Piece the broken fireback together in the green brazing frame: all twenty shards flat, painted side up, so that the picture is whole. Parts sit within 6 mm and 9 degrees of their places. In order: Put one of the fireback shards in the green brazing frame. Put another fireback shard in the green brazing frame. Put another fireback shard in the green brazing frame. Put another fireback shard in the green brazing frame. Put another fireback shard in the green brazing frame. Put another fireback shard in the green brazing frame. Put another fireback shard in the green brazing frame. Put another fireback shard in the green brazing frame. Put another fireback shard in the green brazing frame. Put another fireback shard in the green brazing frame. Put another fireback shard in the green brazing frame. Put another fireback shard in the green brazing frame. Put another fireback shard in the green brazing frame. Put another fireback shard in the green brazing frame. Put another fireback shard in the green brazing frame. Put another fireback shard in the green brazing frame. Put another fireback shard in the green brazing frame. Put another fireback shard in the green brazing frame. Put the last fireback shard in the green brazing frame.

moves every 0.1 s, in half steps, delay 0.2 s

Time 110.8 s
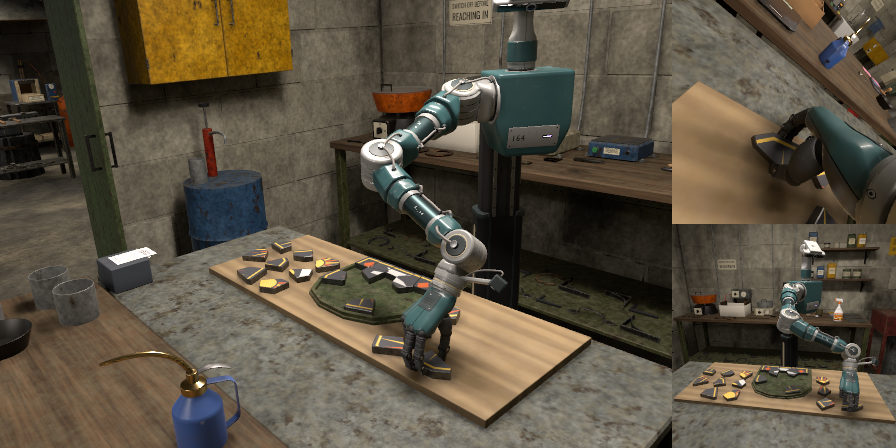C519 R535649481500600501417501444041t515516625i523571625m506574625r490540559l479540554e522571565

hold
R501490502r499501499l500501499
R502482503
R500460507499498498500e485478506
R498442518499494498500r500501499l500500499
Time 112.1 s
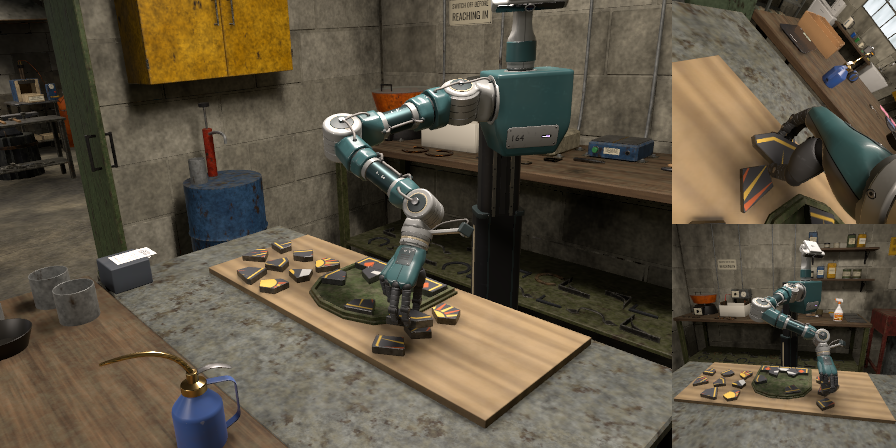C519 R528637508500600500450500414041t516516625i523571626m506574625r490542556l478542551e499557595

R478508604502452499500
R483512583500460500500
R491516553500472500500
R494516529502482499500
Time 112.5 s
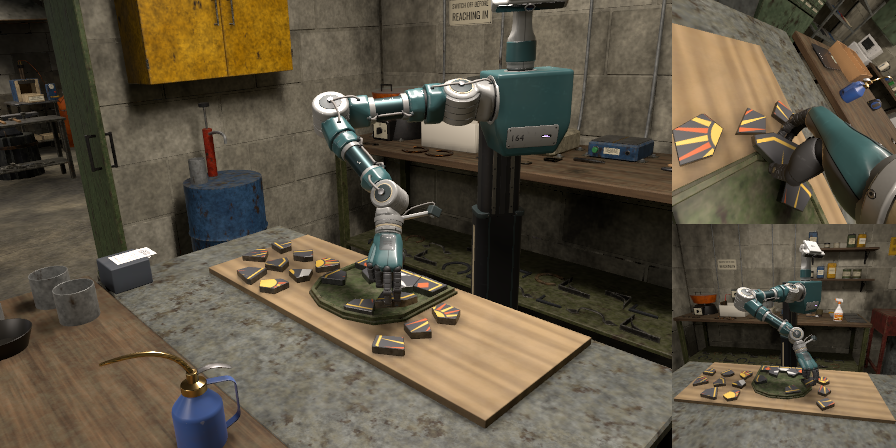C519 R524637529501600501481501402041t516516625i523571626m506574625r490542556l478542551e493546618

R499510513
hold
hold
hold
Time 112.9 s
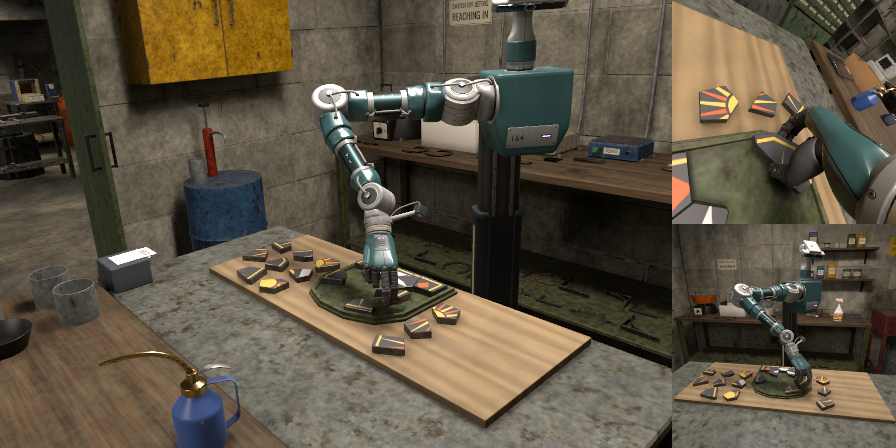C519 R521641539501600501499501400041t516516625i523571626m506574625r490542556l478542551e493543623

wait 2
R504498502
R506498501
Rt502538488r500501500
hold
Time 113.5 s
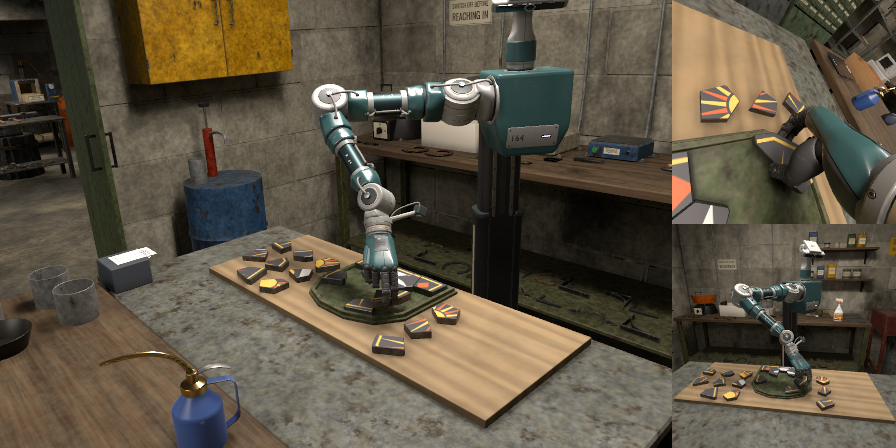C519 R522641539501600501499501400041t516516625i523571626m506574625r490542556l478542551e493543623

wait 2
R502500503498498501500
R502502503498496501500
R502506503498496501500
R501506502
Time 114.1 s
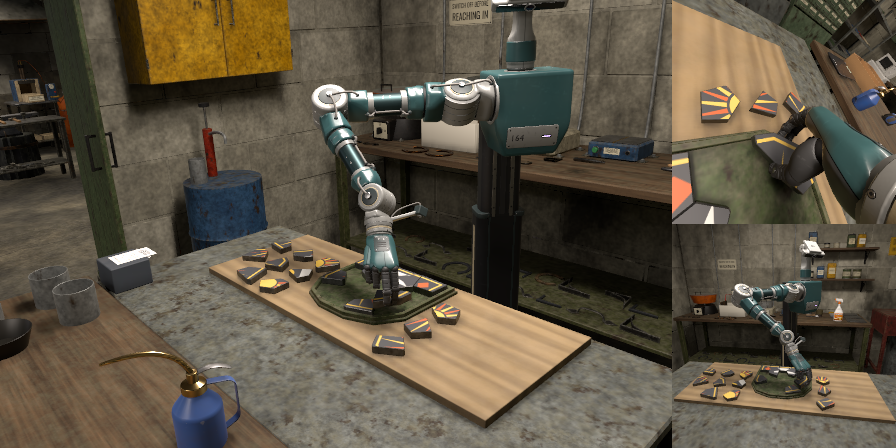C519 R522641538501600501499501400041t515516625i523571626m506574625r490543556l478542551e493544622

R501508502
R500506500
R502506499
R502506499
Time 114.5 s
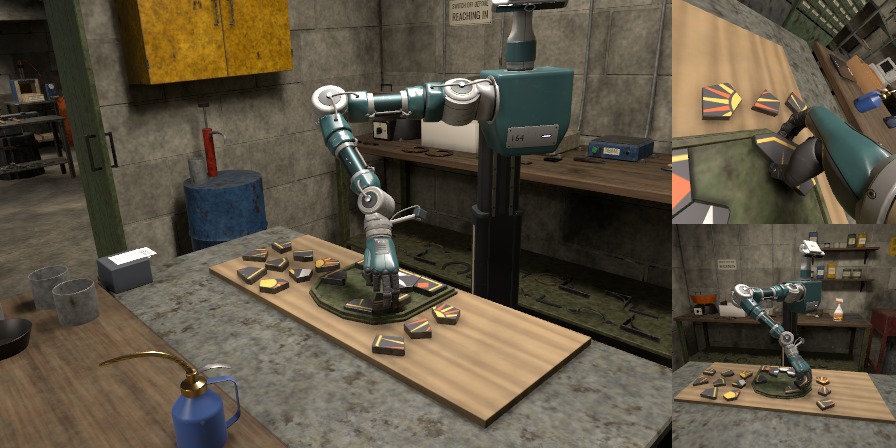C519 R522643538501600500501500400041t515516625i523571626m506574625r490543556l478542551e493544622

R503506500
R501506502
hold
hold
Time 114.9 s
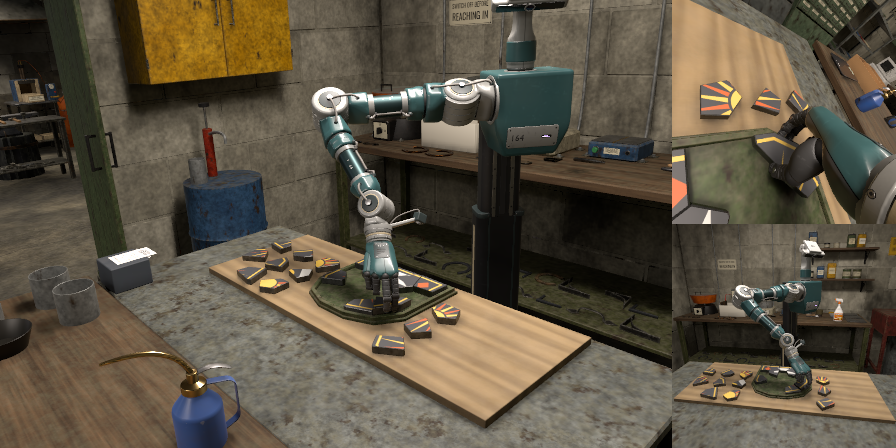C519 R521645538501600500501500400041t515516625i523571626m506574625r490543556l478542551e493545620

hold
R502498503t500530493i498486497m500484495
Rt500510499i499495499m500494499
Rt500499500i500501500m500501500
Rt501499500
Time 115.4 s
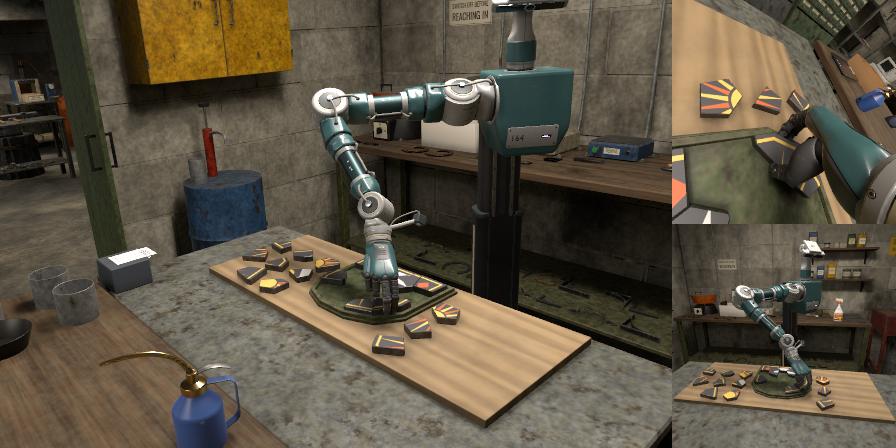C519 R521646538501600500501500400041t515516625i523571626m506574625r490543556l478542551e493546620

Rt501499500i500502500m500502500
Rt500499500i500503500m500502500
Rt500496500i500507500m500505500r500499501l500499501
Rt500493500i500511500m500510500r500500503
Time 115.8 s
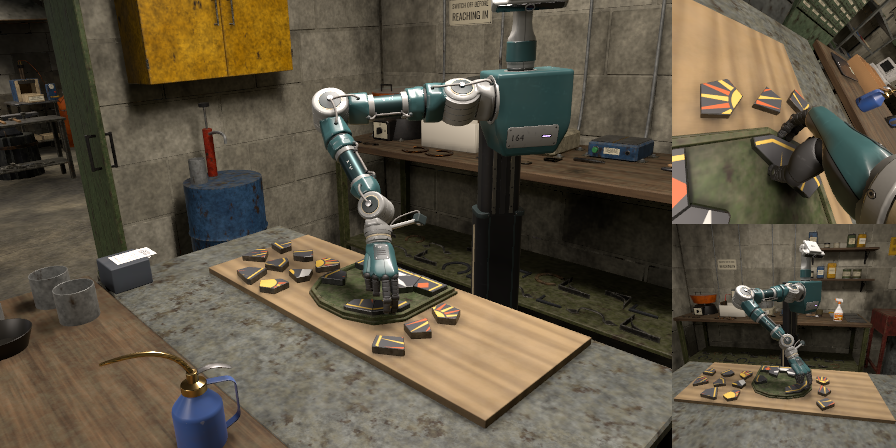C519 R521646538501600500501500400046t516513625i523573626m506575626r490543556l478542551e493545620

Rt500489500i500515500m500515500r500499504l501498505
Rt500487500i500516500m500517500r500497505l501499504
Rt500485499i500517499m500518499r500498506
Rt500487499i500511500m500514500l501499503
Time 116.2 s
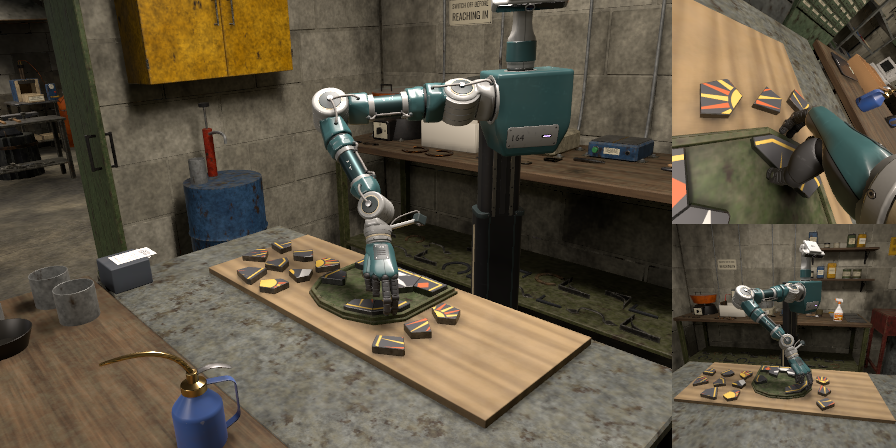C519 R521646538501600500501500400063t515507625i523584626m506585626r490543559l478540552e493545620

Rr500501503
Ri500504499m500503500r500500502l501499503
Rl500500502
hold
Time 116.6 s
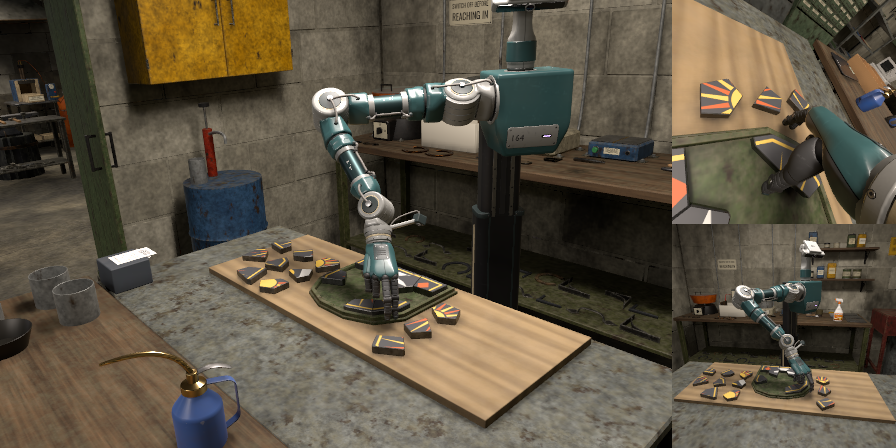C519 R521646538501600500501500400096t515490624i523602626m506604626r490540564l479539557e493545620

R501496502
R501492502
R499484506
R485466523500508500500
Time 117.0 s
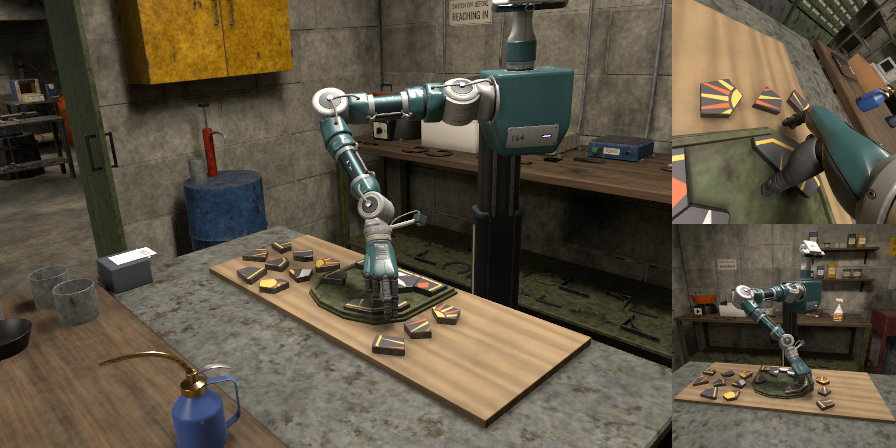C519 R521646538501600501501500400096t515490624i523600626m506605626r490540566l479539559e493545620

R464450543500518500500e501466563
R446458563498534501500
R438478571500546500500
R436494575500554500500
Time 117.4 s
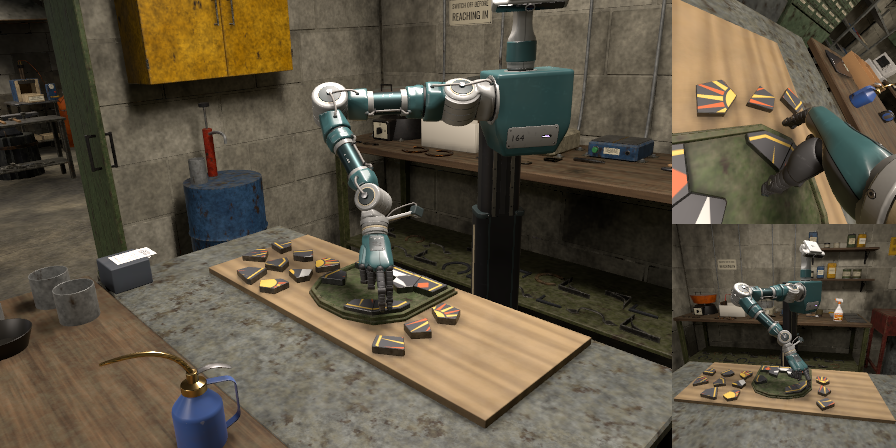C519 R519641540501600501498501400096t515490624i523600626m506605626r490540566l479539559e493541626

R437498570500556500500
R437498570501556502500
R437500570501554502500
R438500571501554502500e513496550
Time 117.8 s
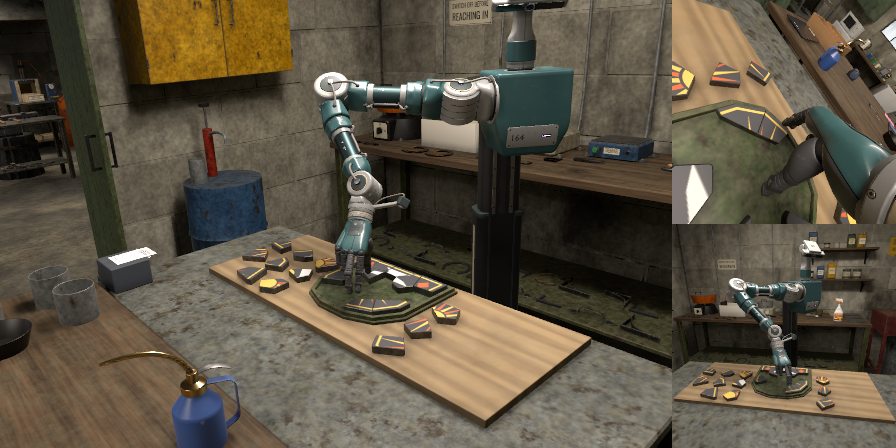C519 R505637556501600500462500408096t515490624i523600626m506605626r490540566l479539559e495537640

R438500571500554500500
R437498570500556500500
R437498570501556502500
R438498568501556502500
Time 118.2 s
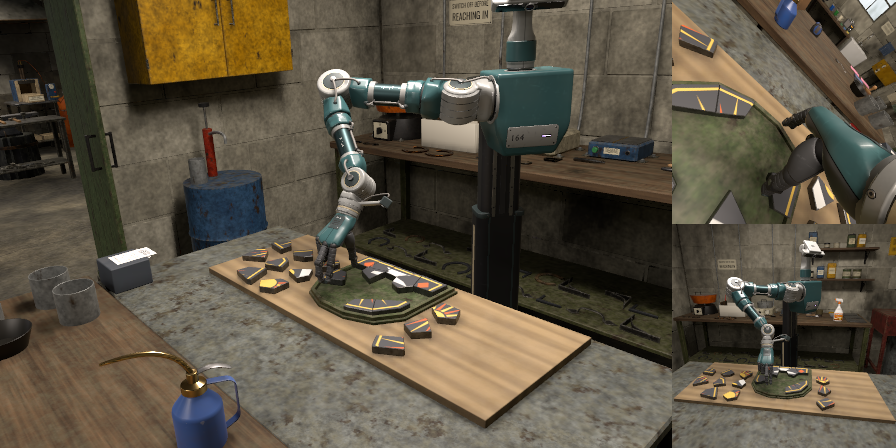C519 R492637569501600500430501429096t515490624i523600626m506605626r490540566l479539559e498535650

R437498570500554500500
R437498570500556500500
R437500570500556500500
R438500568503556500500
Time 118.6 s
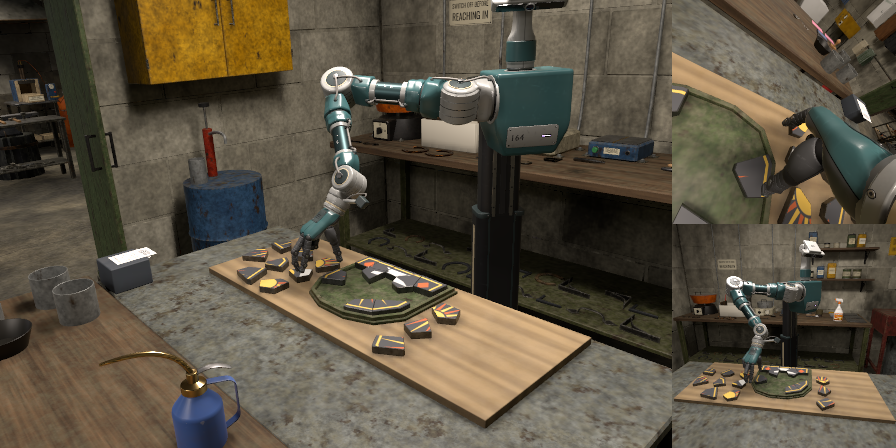C519 R479637583501600500408501460096t515490624i523600626m506605626r490540566l479539559e501534656

R438498568503554500500
R438498568501554502500e503508508
R438500568500554500500e502512506
R440506567500554500500e498516501
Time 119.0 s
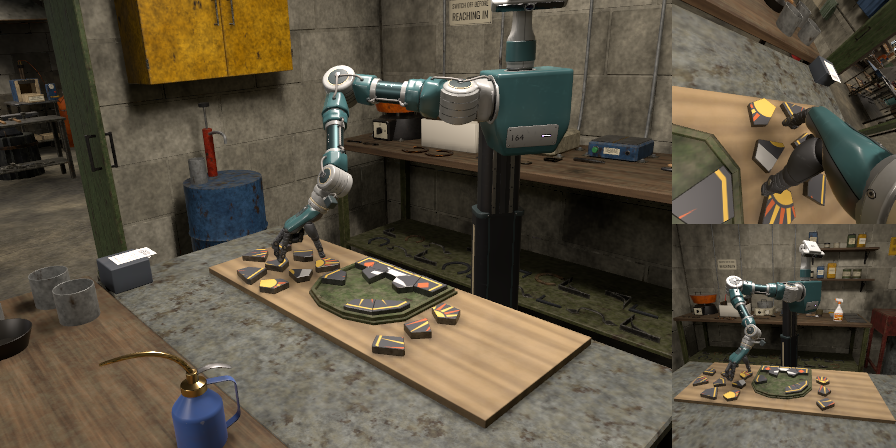C519 R468637596501600500400501493096t515490624i523600626m506605626r490540566l479539559e502534659

R444510562500552500500e494514492
R453516551500546500500
R465520540501536502500
R479520522501526502500
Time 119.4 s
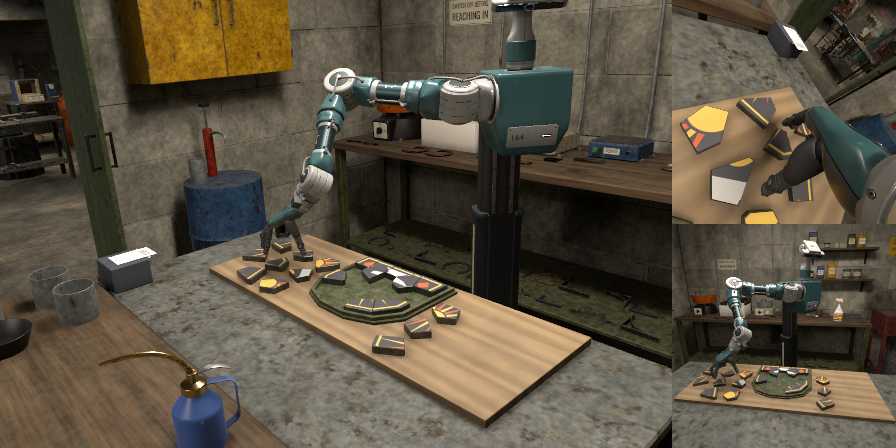C519 R454639611501600500406501535096t515490624i523600626m506605626r490540566l479539559e502536660

R493518510501516502500
hold
hold
hold
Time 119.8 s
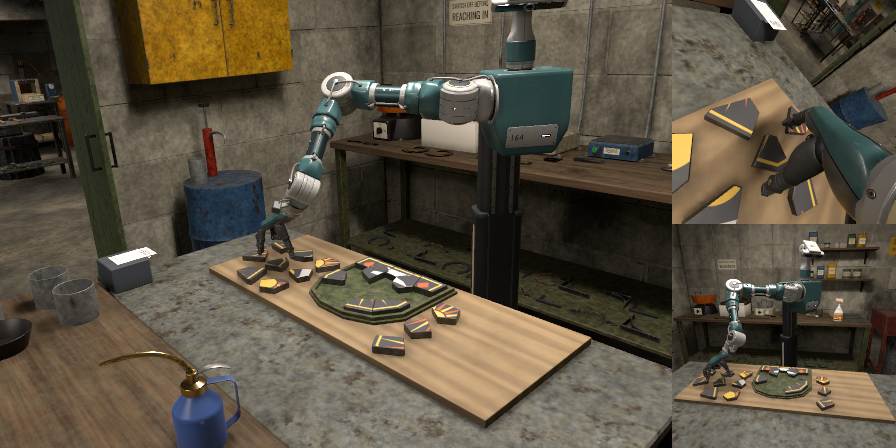C519 R449642616501600500415501552096t515490624i523600626m506605626r490540566l479539559e501538657

R502500499
hold
R503506498499500498500t500508501i501499499m500495500
R504518495t500514501i501493499m500489500
R504528495t499514500i501493499m500488500
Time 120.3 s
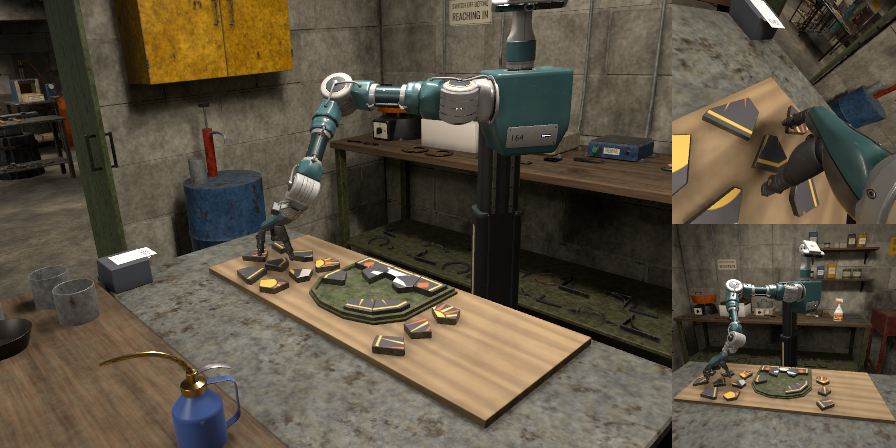C519 R448643617501600500415500553096t515490624i523600626m506605626r490540566l479539559e500539656

R504532495t499511500m500488500
R503524498t500511500i500494499m500488500
Rt500513500i500489500m500488500
Rt500512500i500488500m500488500
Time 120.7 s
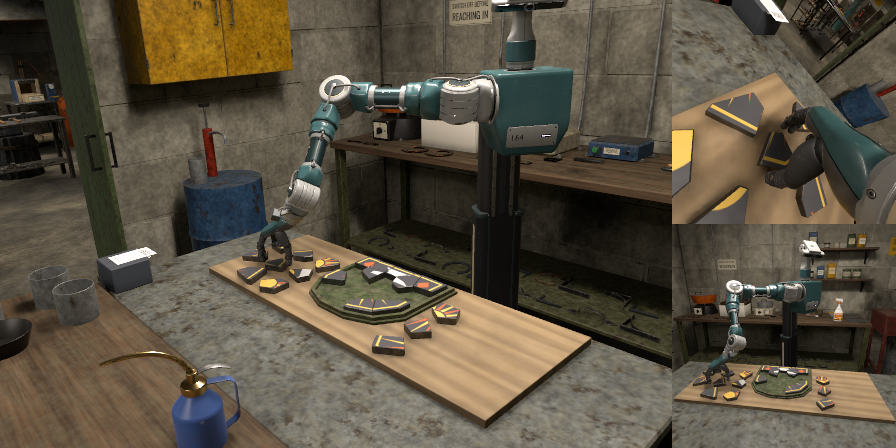C519 R449648616502600500415501553072t515505624i524592626m506592625r490540566l479539559e499540653

R503498500t500498500i500488500m500488500
Ri500501500m500488500
Rt501513498i499495499m500496498r500500499
Rt502532494i498492499m500494497r500500497l500501498
